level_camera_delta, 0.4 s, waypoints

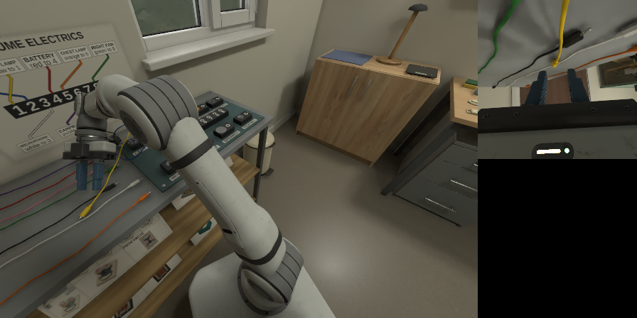R -414 395 283, 3 64 -77, 100 -1 3, 30. Base. Camera 1245, 0 71 70, 100 0 0

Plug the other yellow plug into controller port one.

R499507471501524500493 B500500500
